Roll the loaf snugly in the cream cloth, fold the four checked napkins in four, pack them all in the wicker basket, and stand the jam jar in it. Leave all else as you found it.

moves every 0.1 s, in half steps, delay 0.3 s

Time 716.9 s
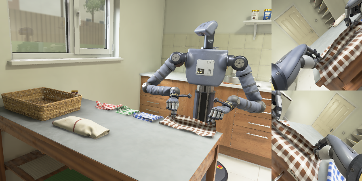C512 R567606554487586450479449417000t520550621i521559626m505546621r489543556l478542551e530585664 L616607525459586468568551552000t520449620i528445626m505461618r489457556l478458551e720596591

R510506520484500504500 L512514518492502510500
R510508520486500504500 L512514518492500510500
R512508520486502504500 L512516518492500510500
R512508520486502502500 L512514518492500510500
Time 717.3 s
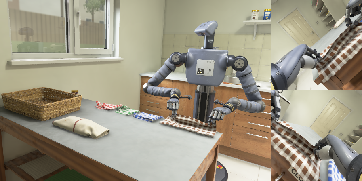C512 R568607556485581444480442421000t520550621i521559626m505546621r489543556l478542551e533587668 L618608528455582465566557550000t520449620i528445626m505461618r489457556l478458551e723597597

R510506516488500502500 L512512514494500508500
R506504512492500502500 L508508510496500506500
R504502506496500502500 L504504504
hold
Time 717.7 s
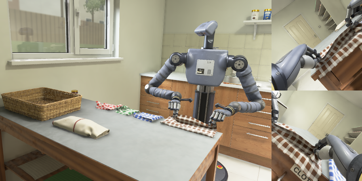C512 R571608560482575436481433428000t520550621i521559626m505546621r489543556l478542551e537589675 L620611531449576461561565546000t520449621i528445626m505461618r489457556l478458551e727596604

L500500500
hold
hold
hold
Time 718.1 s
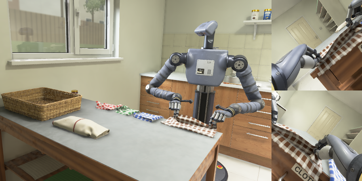C512 R572609561481572433482431430000t520550621i521559626m505545621r489543556l478542551e538589677 L621612533447574460559567545000t520449621i528445626m505461618r489457556l478458551e728596607

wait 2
R500500504496500500500
R502500506494500500500 L500500500498500502500
R502502510494500502500 L502502502
R504502514492500502500 L502502504498500502500
R506502516490498502500 L502502502
R506502514490498500500e500498512 L502502502498500502500
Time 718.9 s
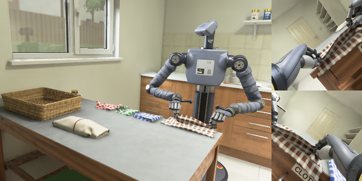C512 R572609562481570431482429432000t520550621i521559626m505545621r489543556l478542551e539590678 L621612533446574459559568545000t520449621i528445626m505461618r489457556l478458551e728596607

R506502512492500500500
R504502508
R502500504498500500500 L502500500
hold
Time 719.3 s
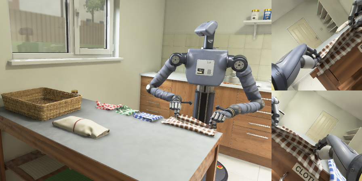C512 R574609565481566427483425437000t520550621i521560626m505545621r489543556l478542551e540589681 L621613533445572458558569544000t520449620i528445626m505461618r489457556l478458551e728596608

R500500502
hold
hold
hold
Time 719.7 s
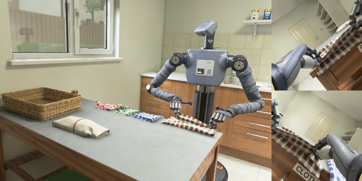C512 R574609566481564425483423438000t520550621i521560626m505545621r489543556l478542551e540590682 L622613533445572458558569544000t520449620i528445626m505461618r489457556l478458551e728596608

Rt500525485i499477490m500494496
Rt498511493i500486494m500502499r500499502l500500501
Rt497489502i504500498m501516504r500499504l501498505
Rt497476504i504508499m502521505r500498509l501498507
Rt494473504i502509499m502523505
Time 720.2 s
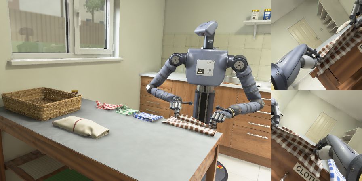C512 R574609566481564425483423438000t519550621i519560626m505545620r489543556l478542551e540590682 L622613533445572458558569544000t520449620i528445626m505461618r489457556l478458551e728596608

Rt496480502l500499504
Rt499494501m501504501r500500502 Lm500503498
Ri500500501m500499500
Rt500503500
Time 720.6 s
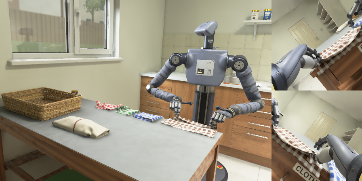C512 R574609566481564425483423438025t515527624i523567625m506568625r490541565l479540558e540590682 L622613533445572458558569544000t519448620i528445626m505461618r489457556l478458551e728596608

Ri500499500
hold
hold
hold
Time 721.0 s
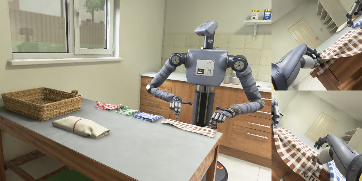C512 R574609566481564425483423438029t515525625i523569626m506569625r490541566l478539560e540590682 L622613533445572458558569544000t519448620i528445626m505461618r489457556l478458551e728596608

hold
hold
hold
hold
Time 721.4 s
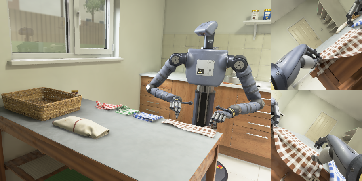C512 R574609566481564425483423438028t515525624i524568625m506569625r490541566l478539560e540590682 L622613533445572458558569544000t519448620i528445626m505461618r489457556l478458551e728596608

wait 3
R500500502498500502500t500492500i500509500m500508500
R502502506t500489500i500511500m500511500
R504504510496500500500
R504504512496500500500
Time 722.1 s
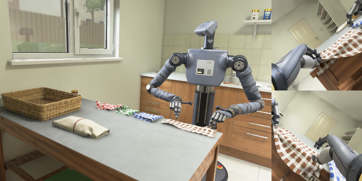C512 R574609566481564425483423438028t515525624i524568625m506569625r490541566l478539560e540590682 L622613533445572458558569544000t519448620i528445626m505461618r489457556l478458551e728596608

R504504510496500502500
R504504510496500502500
R504506510
R504504510496500500500
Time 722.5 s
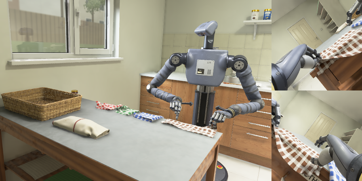C512 R575610567481562424484421440049t515515625i524579625m506579625r490541566l478539560e541589684 L622613533445572458558569544000t519448620i528445626m505461618r489457556l478458551e728596608

R504504510496500502500
R504504512496500502500
R504504512
R504504510496500500500
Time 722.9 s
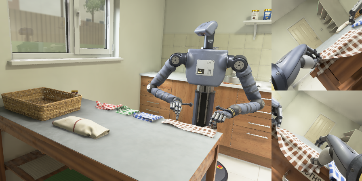C512 R576611569480560423485420442050t515514624i524579625m506579625r490541566l478539560e541589686 L622613533445572458558569544000t519448620i528445626m505461618r489457556l478458551e728596608

R504504510496500502500
R504504510496500502500
R504504510496500500500
R504504510496500500500
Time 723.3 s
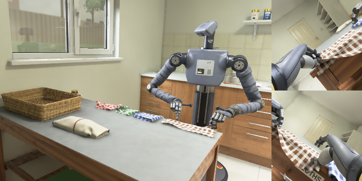C512 R577611572479557421486418445050t515514624i524579625m506579625r490541566l478539560e542589687 L622613533445572458558569544000t519448620i528445626m505461618r489457556l478458551e728596608

R504506510496500502500t500493500i500507500m500507500
R504508508496500502500t500485500i500515500m500515500
R504510506494500502500
R504510506
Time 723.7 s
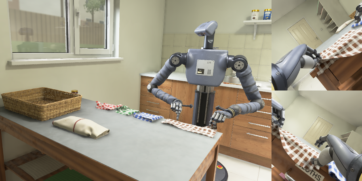C512 R577612574479555419486416447050t515514624i524579625m506579625r490541566l478539560e542589688 L622613533445572458558569544000t519448620i528445626m505461618r489457556l478458551e728596608

R504510504496500500500
R502512500494500500500
R500512498494500502500
R500512498496500502500
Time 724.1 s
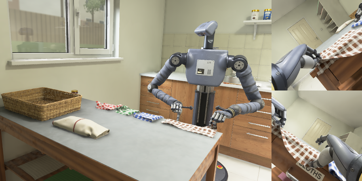C512 R578614575478552417487414450078t515500625i524594625m507594625r490541566l478539560e543589689 L622613533445572458558569544000t519448620i528445626m505461618r489457556l478458551e728596608

R502512498496500500500
R502512498496500500500
R502510498496500502500
R500512498494500502500
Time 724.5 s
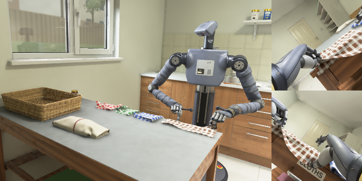C512 R579616575478548415488412453080t515499624i524594625m507594625r490541566l478539560e544590688 L622613533445572458558569544000t519448620i528445626m505461618r489457556l478458551e728596608

R500512498
R502512500496500502500
R502512500496500502500
R502512498494500500500
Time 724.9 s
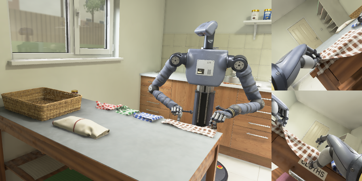C512 R579619575477545414489411457080t515499624i524594625m507594625r490541566l478539560e545592686 L622613533445572458558569544000t519448620i528445626m505461618r489457556l478458551e728596608

R500512498494500500500
R502512498496500502500
R502512498496500502500
R500510496
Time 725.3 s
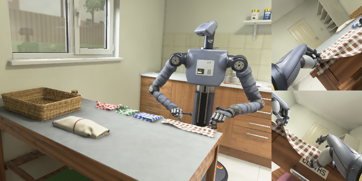C512 R579621574477542412490409460080t515499624i524594625m507594625r490541566l478539560e546593685 L622613533445572458558569544000t519448620i528445626m505461618r489457556l478458551e728596608

R498508494498500500500
R498506492496500500500
R498504490
R496502490
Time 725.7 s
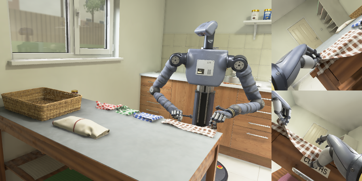C512 R579624574477539411491408463080t515499624i524594625m507594625r490541566l478539560e548594683 L622613533445572458558569544000t519448620i528445626m505461618r489457556l478458551e728596608

R496502490
R496502490
R496500488
R496500488
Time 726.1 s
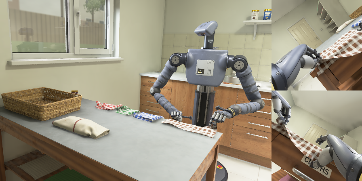C512 R579625572477537410491407464080t515499624i524594625m507594625r490541566l478539560e548595681 L622613533445572458558569544000t519448620i528445626m505461618r489457556l478458551e728596608

R496500490
R494500490
R494500490
R496500490
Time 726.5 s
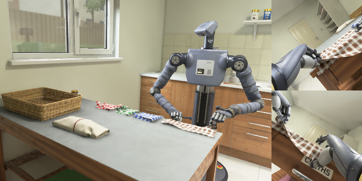C512 R578625569477537410491407464080t515499624i524594625m507594625r490541566l478539560e548595680 L622613533445572458558569544000t519448620i528445626m505461618r489457556l478458551e728596608

R496502490
R496502488
R496500488
R496500490
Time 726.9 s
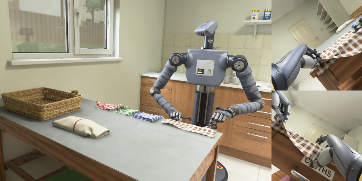C512 R577625567477537410491407464080t515499624i524594625m507594625r490541566l478539560e548596678 L622613533445572458558569544000t519448620i528445626m505461618r489457556l478458551e728596608

R496500490
R496500490
R496500490
R498502494
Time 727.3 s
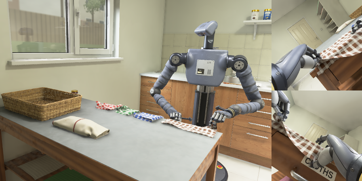C512 R576625565477537410491407464080t515499624i524594625m507594625r490541566l478539560e548596677 L622613533445572458558569544000t519448620i528445626m505461618r489457556l478458551e728596608

R500500496
hold
hold
R500496502t500502500i500497500m500497500
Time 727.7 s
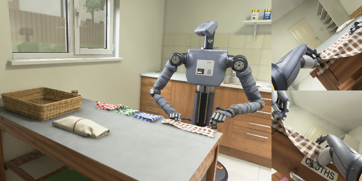C512 R575625563477537410491407464080t515499624i524594625m507594625r490541566l478539560e548596675 L622613533445572458558569544000t519448620i528445626m505461618r489457556l478458551e728596608

R500494506t501504500m500498500
R502490508t501513501i500493501m500493500r500500498l501501498
R502486508t500504500i500495500m500495500r501500500l501500500
R502486512t500503500i500496500m500495500r500500501
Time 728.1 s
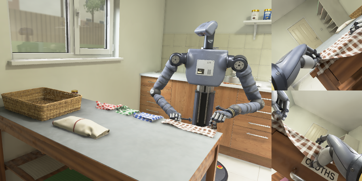C512 R575625563477537410491407464079t515500624i524593625m507594625r490541566l478539560e548596675 L622613533445572458558569544000t519448620i528445626m505461618r489457556l478458551e728596608

R504488516t500502500r500500501
R504488518t501515499i500494500m500492499r500500498l500501498
R504488520t500502500i500495500m500495500r500499500l500501500
R506486522t499502499i500495500m500496500r500500501l500500501
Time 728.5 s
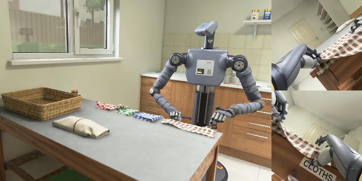C512 R575622565477537410491407464065t515507625i524587625m506587625r490540566l479539559e547595677 L622613533445572458558569544000t519448620i528445626m505461618r489457556l478458551e728596608

R506488522t500504499i500497500m500497500r500500501l500499501
R504486520t500499500i501500500m500500501
R504486518t500506500i500496500m500496500r500500499l500500499
R504486516t500501500r499500500l501500500
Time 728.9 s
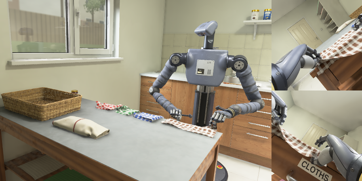C512 R577620569477537410491407464053t515513625i523581625m506581625r490540566l479540559e546594681 L622613533445572458558569544000t519448620i528445626m505461618r489457556l478458551e728596608

R502486514t500509499i499495500m500495499r500500499
R502486512t501519496i499490498m500491497r500500497l500501498
R502488512t500498500i501500500m500500501r500500501l500500501
R500490508i501503500m500503501l500500501
